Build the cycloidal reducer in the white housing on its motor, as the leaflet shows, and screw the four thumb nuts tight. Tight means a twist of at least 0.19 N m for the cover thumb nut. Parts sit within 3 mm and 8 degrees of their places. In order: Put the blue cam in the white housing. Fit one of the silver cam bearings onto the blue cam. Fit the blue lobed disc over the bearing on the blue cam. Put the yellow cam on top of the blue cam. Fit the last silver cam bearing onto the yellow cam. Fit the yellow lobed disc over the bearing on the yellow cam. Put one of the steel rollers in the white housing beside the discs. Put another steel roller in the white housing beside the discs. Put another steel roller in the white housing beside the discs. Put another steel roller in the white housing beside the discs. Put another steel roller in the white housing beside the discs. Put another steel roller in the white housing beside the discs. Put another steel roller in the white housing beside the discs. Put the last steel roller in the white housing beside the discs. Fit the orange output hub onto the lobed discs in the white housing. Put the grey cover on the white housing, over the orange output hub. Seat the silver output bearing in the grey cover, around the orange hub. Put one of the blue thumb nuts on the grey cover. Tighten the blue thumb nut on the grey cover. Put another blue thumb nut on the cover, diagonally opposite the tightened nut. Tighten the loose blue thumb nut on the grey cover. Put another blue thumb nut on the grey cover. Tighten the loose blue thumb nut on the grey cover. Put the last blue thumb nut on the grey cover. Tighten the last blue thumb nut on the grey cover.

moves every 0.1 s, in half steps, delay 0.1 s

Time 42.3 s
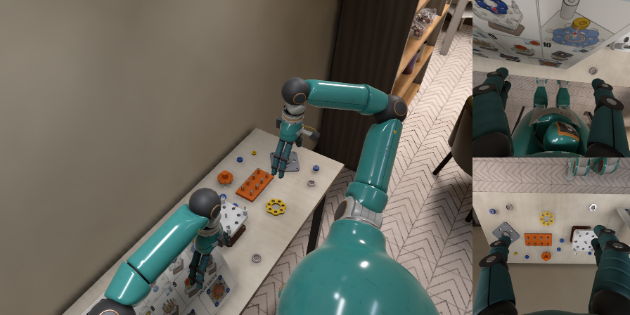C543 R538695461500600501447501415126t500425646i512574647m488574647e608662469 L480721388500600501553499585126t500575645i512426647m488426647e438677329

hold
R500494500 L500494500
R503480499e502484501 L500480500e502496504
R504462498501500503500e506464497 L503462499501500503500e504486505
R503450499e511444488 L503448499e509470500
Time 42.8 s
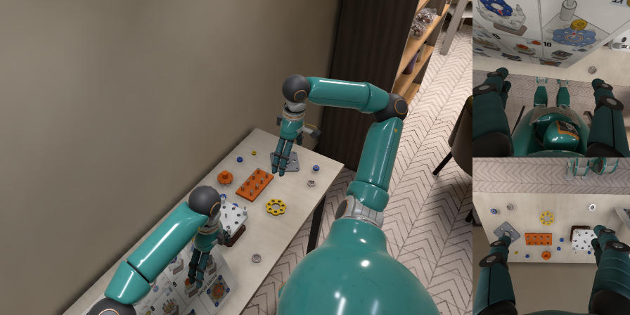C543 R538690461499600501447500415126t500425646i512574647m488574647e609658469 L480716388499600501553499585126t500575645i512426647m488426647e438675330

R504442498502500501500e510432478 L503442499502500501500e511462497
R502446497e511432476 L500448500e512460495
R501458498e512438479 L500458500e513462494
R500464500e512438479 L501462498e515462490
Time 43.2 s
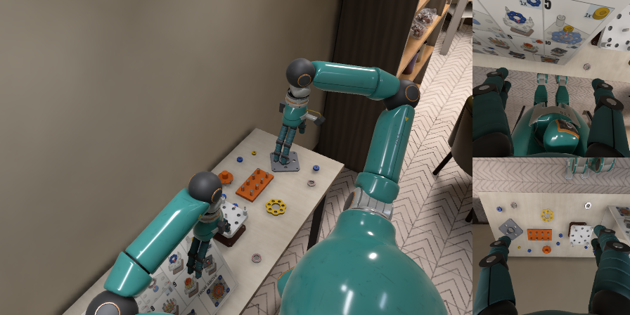C543 R539679461499600502447501415126t500425646i512574647m488574647e611643464 L480704388499600502553499585126t500575645i512426647m488426647e441666329

R500462500499500502500e512434475 L503462499e518460489
R500462500e511430472 L500464500e520460489
R499466502e508428470 L499468502e522464485
R496478502498500499500e503424467 L497480501498500499500e525470484
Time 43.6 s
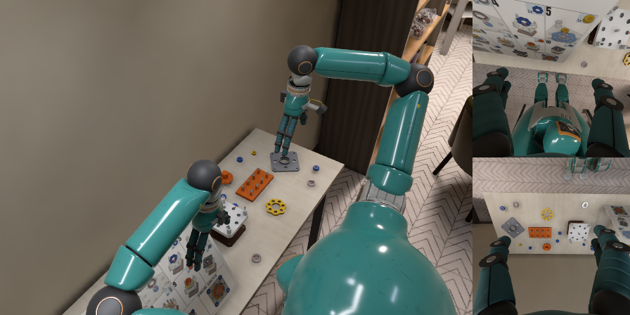C543 R539671461498600502447501415126t500425646i512574647m488574647e613632460 L480697388499600502553499585126t500575645i512426647m488426647e444660327

R494498503498500496500e494450478 L497500501498500496500e518490489
R494508503e491486495 L496510502e505506496
hold
hold
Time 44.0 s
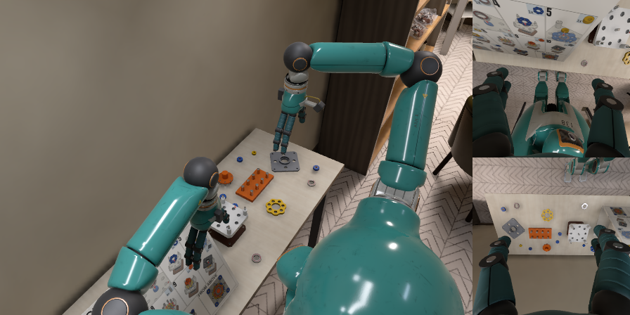C543 R537671461501600501447501415126t500425646i512574647m488574647e611621455 L480697388501600500552499585126t500575645i512426647m488426647e447657325

hold
L502474497e505472496
L499454497e510448494
L500450500e514440492
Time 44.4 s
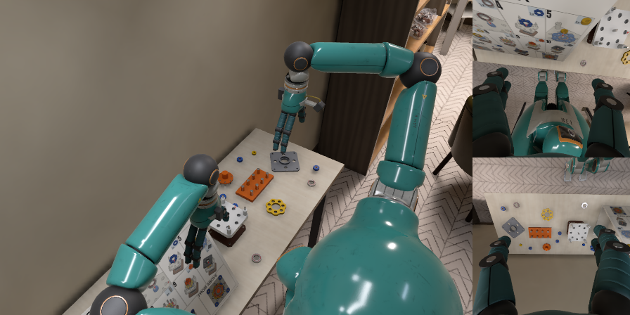C543 R538671461500600501447501415126t500425646i512574647m488574647e612622455 L480691388501600501553499585126t500575645i512426647m488426647e448651324

L500460500e514450492
L500476500e507470495
hold
L498500499
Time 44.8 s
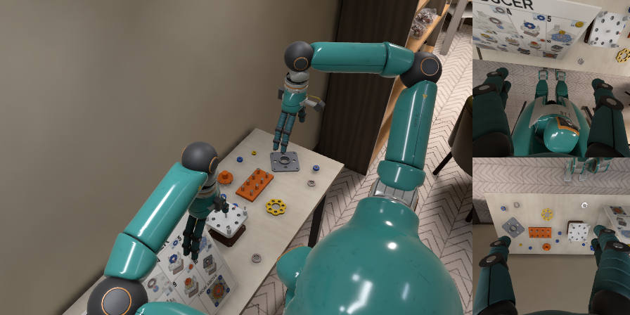C543 R538671461500600501447501415126t500425646i512574647m488574647e612622456 L480687388501600501553499585126t500575645i512426647m488426647e450645323

hold
hold
hold
E509505
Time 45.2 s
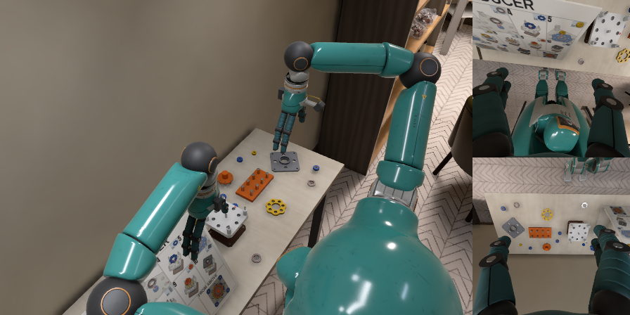C543 R538671461500600501447501415126t500425646i512574647m488574647e612622456 L480686388501600501553499585126t500575645i512426647m488426647e450645323

E532517
E565534
E594549
E607557
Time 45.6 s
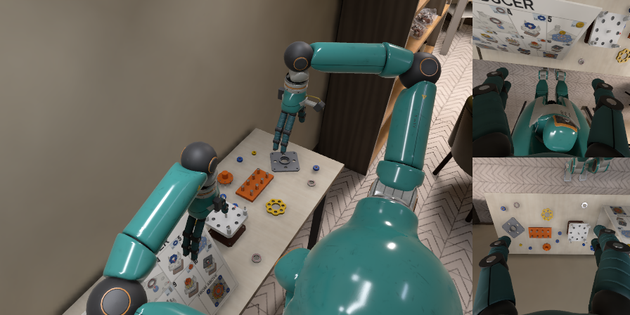C543 R538671461500600501447501415126t500425646i512574647m488574647e612622456 L480686388501600501553499585126t500575645i512426647m488426647e450645323

E600553
E574539
hold
hold
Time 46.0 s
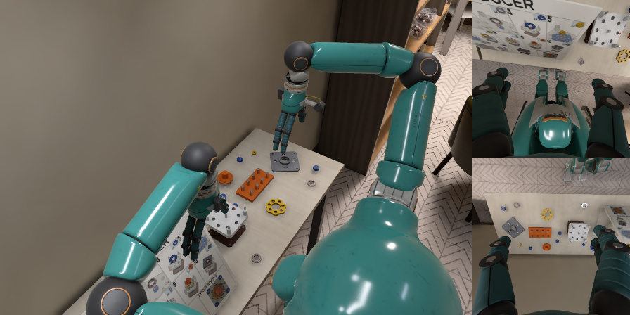C543 R538671461500600501447501415126t500425646i512574647m488574647e612622456 L480686388501600501553499585126t500575645i512426647m488426647e450645323

hold
hold
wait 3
B500499500
B502495499
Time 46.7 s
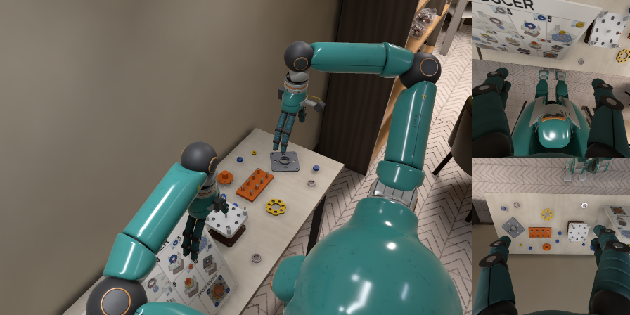C543 R538671461500600501447501415126t500425646i512574647m488574647e612622456 L480686388501600501553499585126t500575645i512426647m488426647e450645323

B504489498
B505483497
B506478495
B508474494
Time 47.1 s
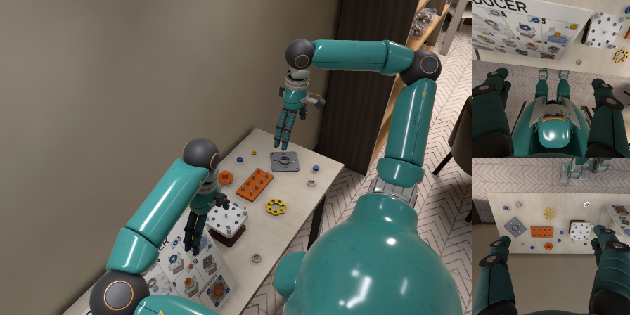C543 R540670467500600501446501416126t500425646i512574647m488574647e615622462 L481686394501600501553499585126t500575645i512426647m488426647e451645331

B509470494
B510468494
B511466493
B511464493
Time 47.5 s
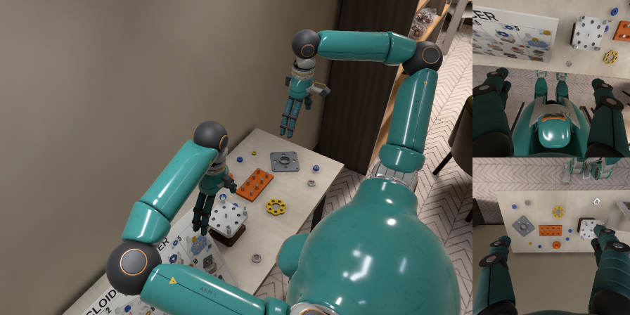C543 R546671481500600501445501417126t500425646i512574647m488574647e621622475 L486686409501600501555499584126t500575645i512426647m488426647e455645347

B511464493
B510465493
B510467493
B509469494
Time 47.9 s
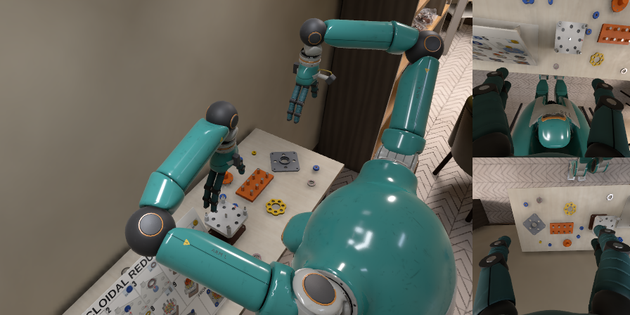C543 R553671497500600501443501418126t500425646i512574647m488574647e628622489 L492686427501600501557499582126t500575645i512426647m488426647e459645365

B508473495
B507477495
B506482496
B504487497
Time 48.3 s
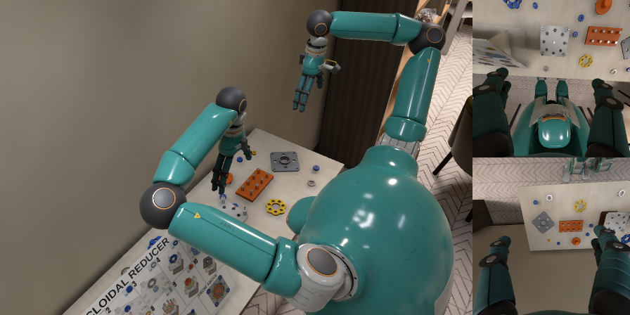C543 R559671509500600501442500419126t500425646i512574647m488574647e633622499 L497686439501600501558499581126t500575645i512426647m488426647e463645377

B502493499
hold
hold
hold
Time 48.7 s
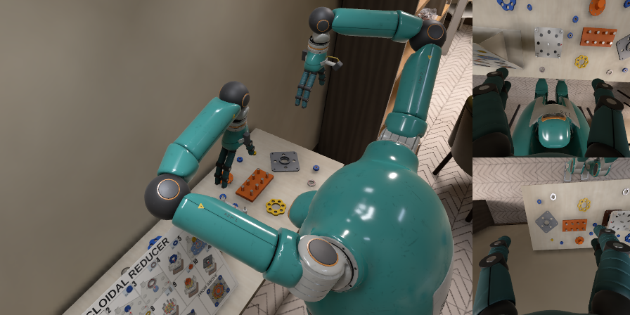C543 R560671511500600501441501419126t500425646i512574647m488574647e634622500 L498686442501600501558499581126t500575645i512426647m488426647e463645379

hold
hold
hold
hold
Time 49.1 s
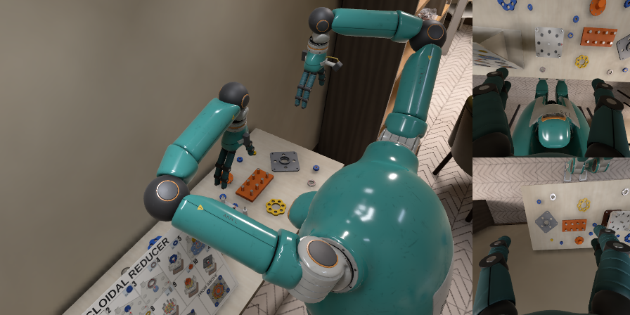C543 R560671511500600501441501419126t500425646i512574647m488574647e634622500 L498686442501600501558499581126t500575645i512426647m488426647e463645379

hold
hold
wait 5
L480522502500508500500t500493500i500507500m500507500
L461544504500518500500t500488500i500512500m500512500
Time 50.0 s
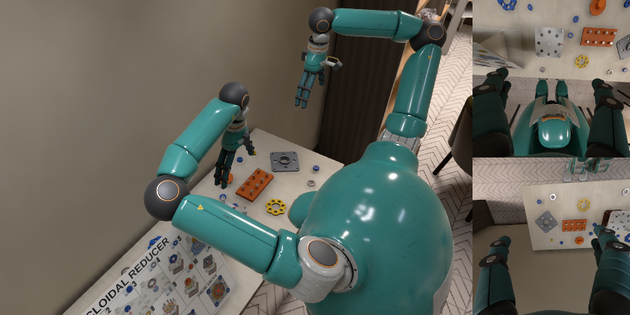C543 R560670511500600501441501419126t500425646i512574647m488574647e634622500 L497686442501600501559499581126t500575645i512426647m488426647e463646378

L444562507500524500500t500488500i500512500m500512500
L434572510500528500500t500490500i500511500m500511500
L432578509500530500500t500493500i500511500m500511500
L431578507500532500500t500495500i500511500m500511500
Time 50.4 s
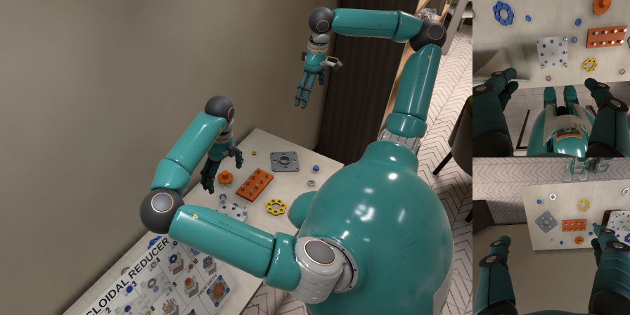C543 R560671511500600501441501419126t500425646i512574647m488574647e634622500 L485701444501600500573499568102t500561646i512441647m488441647e459657375

L431578507501532502500t500495500i500511500m500511500
L431578507501532502500t500494500i500511498m500511498
L429578508500532500500t500493500i500511494m500511494
L430578510500532500500t500492499i500512488m500512488
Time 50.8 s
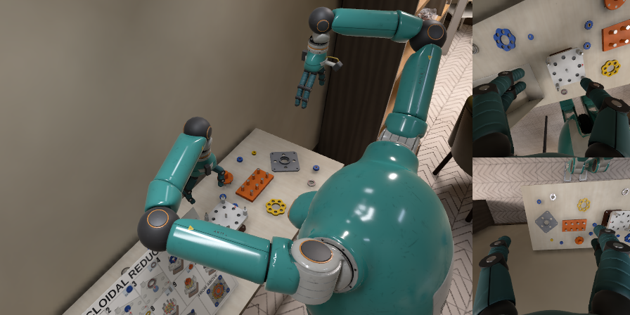C543 R560670511500600501441501419126t500425646i512574647m488574647e634622500 L469718445501600500587499549082t500554646i512455646m488455646e457667373

L432578509501532502500t500491499i500512486m500512486
L435578507503530501500t500491495i500511489m500511489
L444578507501526502500t500491492i500511495m500511495
L455574505501520502500t500490488i500509498m500509498
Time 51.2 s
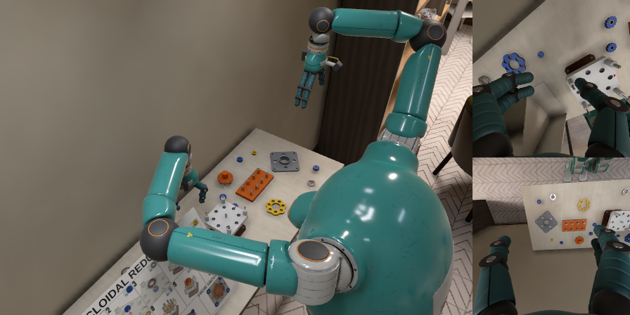C543 R560670511500600501441501419126t500425646i512574647m488574647e634622500 L454735447502600500596498528056t500543643i512470632m488470632e457676374

L474560503t500488488i500506500m500506500
L491544500t500490492i500504500m500504500
L498524501t500492496
Lt500494499
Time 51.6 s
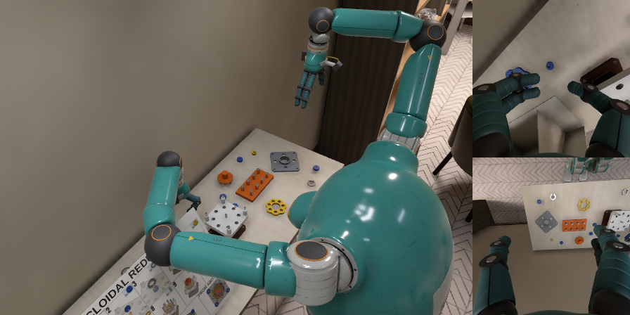C543 R560670511500600501441501419126t500425646i512574647m488574647e634622500 L450747447501600500598499521035t500530630i512477631m488477631e457681375

L500500500500502500500t500495500
Lt500496500
L500500500500500500500
Le500492500
